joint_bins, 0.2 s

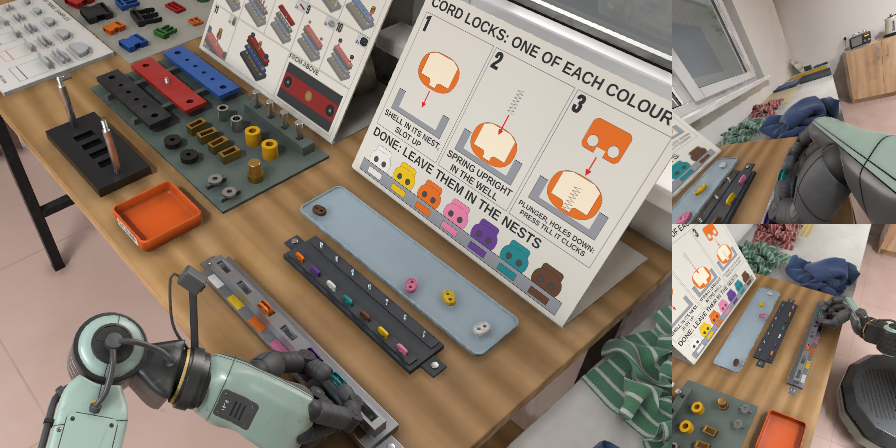R joints -25 -4 109 -64 -94 144, 543 -36 31, 78 -29 -56, -34 -94 0, 7, tips 22 37 129, 24 73 130, 8 52 84, -14 49 75. Torso joints 585. Base. Camera 162 -255 713, 62 36 -70, 49 -87 -1

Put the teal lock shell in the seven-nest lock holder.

128 128 128 128 128 128 18 128 126 129 128 129 128 128 128 128 128 128 128 128 128 128 128
